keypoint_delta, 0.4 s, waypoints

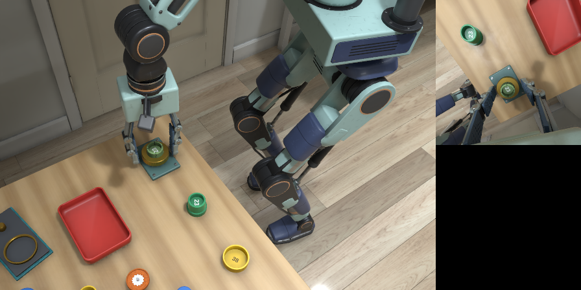R -92 686 542, 0 100 0, -94 0 -33, 67. Base. Camera 722, 4 78 63, 100 -5 0

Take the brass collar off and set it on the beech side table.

R500500502492501423509501574 B500500500
